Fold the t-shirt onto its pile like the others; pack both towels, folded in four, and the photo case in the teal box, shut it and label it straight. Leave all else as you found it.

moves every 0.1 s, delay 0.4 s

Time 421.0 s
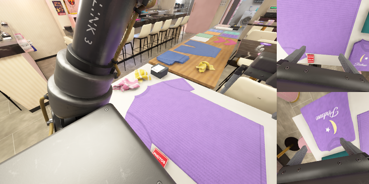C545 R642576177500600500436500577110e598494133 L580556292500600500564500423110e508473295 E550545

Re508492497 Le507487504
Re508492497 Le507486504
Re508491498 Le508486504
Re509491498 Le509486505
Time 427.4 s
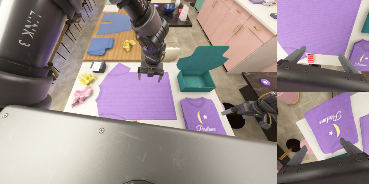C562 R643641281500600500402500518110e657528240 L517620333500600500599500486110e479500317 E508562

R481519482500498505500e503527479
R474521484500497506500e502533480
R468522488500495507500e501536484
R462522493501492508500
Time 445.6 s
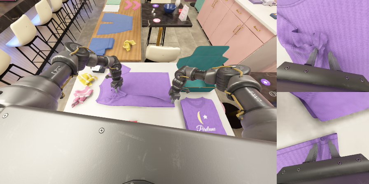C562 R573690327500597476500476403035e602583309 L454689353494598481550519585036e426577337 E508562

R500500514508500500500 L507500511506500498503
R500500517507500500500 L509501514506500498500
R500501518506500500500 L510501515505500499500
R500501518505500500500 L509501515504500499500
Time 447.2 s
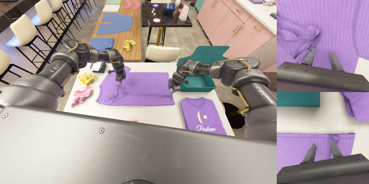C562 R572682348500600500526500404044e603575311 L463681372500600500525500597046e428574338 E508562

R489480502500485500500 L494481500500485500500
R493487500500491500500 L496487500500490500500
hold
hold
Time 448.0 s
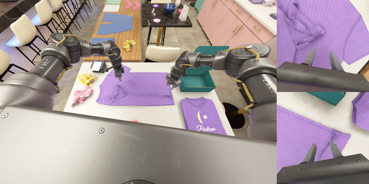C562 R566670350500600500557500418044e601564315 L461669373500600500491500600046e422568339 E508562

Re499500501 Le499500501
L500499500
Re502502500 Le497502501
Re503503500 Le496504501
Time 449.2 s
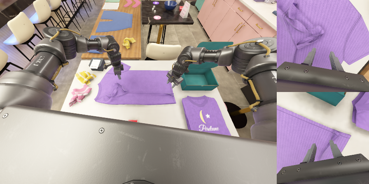C562 R566661350500600500557500418044e603558315 L461661373500600500492500600046e419562340 E508562

R501499500e503507499 Le496509501
Re503508499 Le496509500
Re502506498 Le497507500
Re501507498 Le497507500
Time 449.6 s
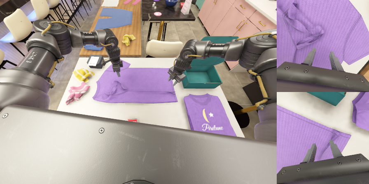C562 R566652350500600500557500418044e604551315 L461651373500600500492500600046e417555340 E508562

Re502508498 Le497509500
R500500500e502509498 Le497510499
Re502508498 Le498509499
Re501507498 Le499507499
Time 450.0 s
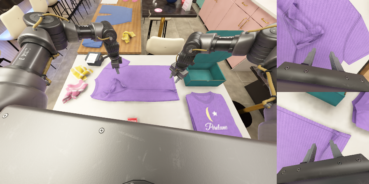C562 R566643350500600500557500418044e606545314 L461643373500600500491500600046e416550340 E508562

Re501507498 Le499507499
Re501507498 Le499508499
R500500500e500506498 L500500500e499506499
R500501500e500505499 Le498505498
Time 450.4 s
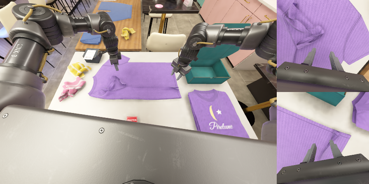C562 R566634350500600500557500418044e607539313 L461633373500600500492500600046e414545340 E508562

Re500504499 Le500505499
hold
Re500503500 Le500503500
Re500502500 Le500502500
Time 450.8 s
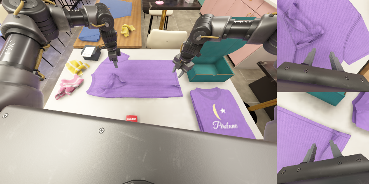C562 R566626350500600500557500418044e607534312 L461626373500600500492500600046e414540339 E508562

hold
hold
hold
R499501502500493500500 L499501502
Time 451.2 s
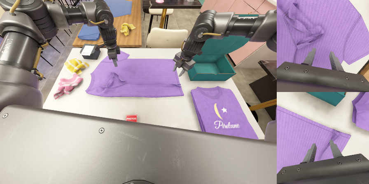C562 R566624350500600500557500418044e608533312 L461624373500600500492500600046e414539339 E508562

R498501504500486500500 L497501506500499500500e503496500
R497500505500482500500 L496501508e504494500
R497500505500482500500 L495500508500499500500e504493500
R497500504500482500500 L496499508500499500500e504493500
R497500504500483500500 L496500507500499500500e503495500
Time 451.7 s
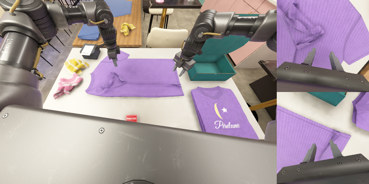C562 R566624351500600500559500419044e607533312 L461623374500600500492500600046e414539339 E508562

R496500505500483500500 L496500508501499500500e503495500
R497500505500483500500 L495500508501498500500e503495500
R497500504500482500500 L496500508e504494500
R497500505500482500500 L496500508500499500500e504496500
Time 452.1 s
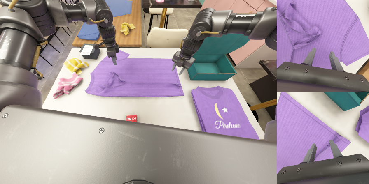C562 R565623352500600500577500436044e605531313 L459623377500600500490500599046e415536339 E508562

R496500505500483500500 L496500508500499500500e505498501
R497500505500483500500 L495500508500499500497
R497500505500483500500 L496500508500499500500
R497500505500483500500 L496500508500499500500
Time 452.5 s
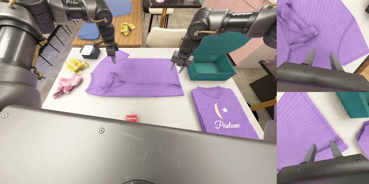C562 R563623354500600500590500457044e602530314 L457623380500600500488500599046e416533339 E508562

R497500504500483500500 L496500508500499500500
R497500504500482500500 L495501508500498500500
R497500505500482500500 L496501507
R497500505500483500497 L496500508500499500500
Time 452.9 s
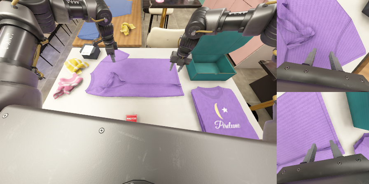C562 R562624357500600500598500480044e599529315 L455623383500600500487500599043e418533339 E508562

R497500505500483500500 L496500508501499500500
R497500504500484500500 L496500507
R498500503500489500500 L497500504500499500500
L499500502
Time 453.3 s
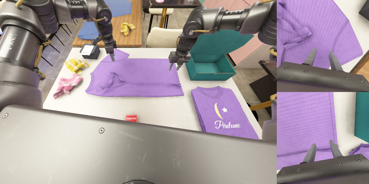C562 R561624358500600500600500505044e596528316 L454624387500600500485500599043e419534340 E508562

hold
hold
hold
hold
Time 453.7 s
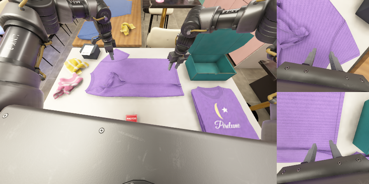C562 R560624360500600499597500526041e594528316 L452624389500600500484500599043e421534340 E508562

hold
R498500501500493500500 L498500501
R495501503500486500500 L495501503500499500500
R494501504500482500500 L493502504
R494502505500482500500 L493502505500498500500
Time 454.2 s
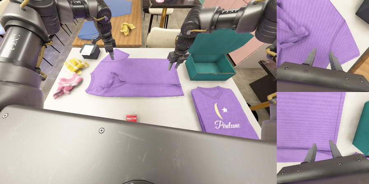C562 R560624360500600499597500526041e594528316 L452624390500600500483500599043e421535340 E508562

R494502505500482500500 L494502505
R494502504500482500500 L495501504500499500500
R495501504500482500500 L494501504500499500500
R495501504500483500500e494503502 L494501504
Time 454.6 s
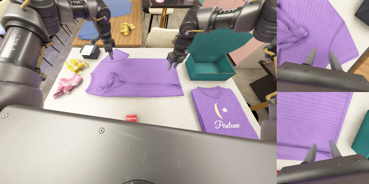C562 R558624361500600500591500541041e592527317 L451624390500600500482500598043e421535340 E508562

R494501504500483501500 L493502505500498500500
R494502504500482501500 L494501505
R495502505500482500500 L494501504
R494502505500482500500e493503502 L494501504500499500500
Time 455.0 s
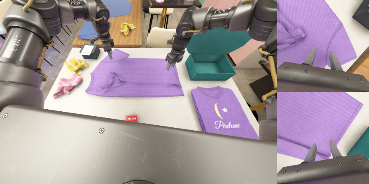C562 R556625363501600499578500562041e588527318 L448625392500600500480500598043e421536340 E508562

R494501504500482500500e495505502 L493502504500498500500
R494501504500483500500e494504502 L494502505
R494502504500483500500 L494502504500499500500
R494502504500482500500 L494501504501499500500
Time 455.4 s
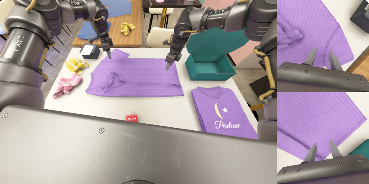C562 R554625365500600499561500580041e585527319 L446625394500600500479500598043e421537340 E508562

R494502504500482500500e494502501 L493501504500498500500
R495501504500482500500e494505502 L494501504
R495502504500482500500e494505502 L494502504500499501500
R495502505500482500500 L495502505501499501500
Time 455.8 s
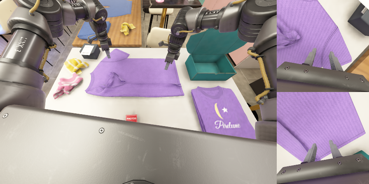C562 R551626367500600499539500592041e582529320 L443626396500600500477500597043e422538341 E508562

R494501505500482500500 L494501505500498500500
R494501504500484500500e493506502 L494501504
R497500503501490500500 L496501502
hold
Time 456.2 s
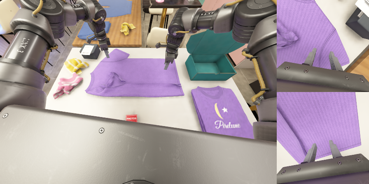C562 R549627368500600499515501599041e579530321 L441627398500600500475500597043e423539341 E508562

R501500500500499500500
R500500499
hold
B504500498
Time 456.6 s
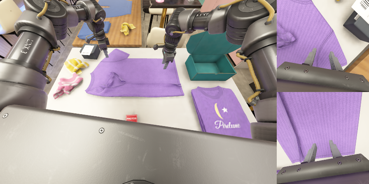C562 R547627370500600500494500600041e576532321 L439627399500600500473500596043e425540341 E508562

B516500494
B531500488
B543499484
L501504505 B548499481
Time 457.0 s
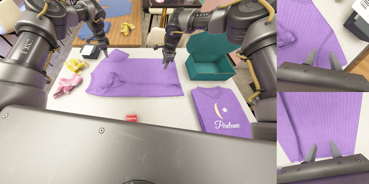C562 R547627370500600500493500600041e576532321 L439627399500600500473500596043e425540341 E508562

B546499483
B536500488
L499497496501500500500 B521500493
hold
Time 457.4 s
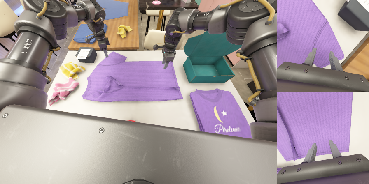C562 R547627371501600500493500600041e577532322 L439627400500600500473500596043e425540342 E508562

hold
hold
hold
hold
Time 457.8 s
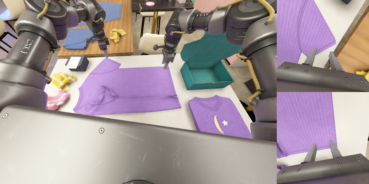C563 R547628369500600499493501600041e576532319 L438628398500600499473501596043e424540339 E508562

hold
hold
hold
hold
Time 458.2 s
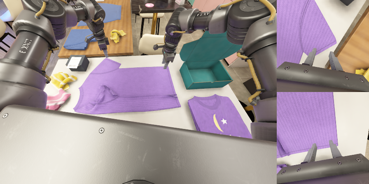C562 R547626371500600500493500600041e577532323 L439626400500600501473499596043e424540343 E508562

hold
hold
R505510510500500497500 L493510504
R509517518501500495500e480523505 L486518506
